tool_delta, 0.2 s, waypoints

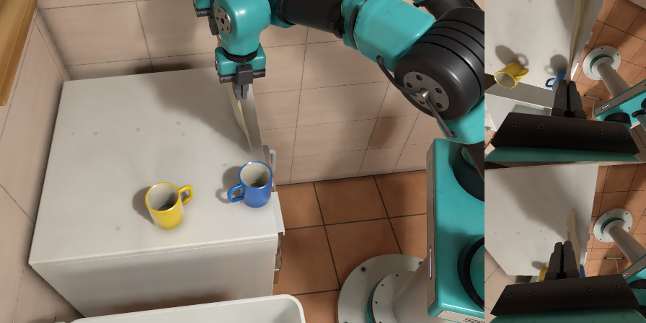R -84 656 901, -5 100 -1, 97 5 25, 2. L -22 655 676, -4 100 -1, 97 4 23, 2. Camera 898, -2 80 59, 100 3 0

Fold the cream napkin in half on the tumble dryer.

R500478527501500500503 L500477528502499500503
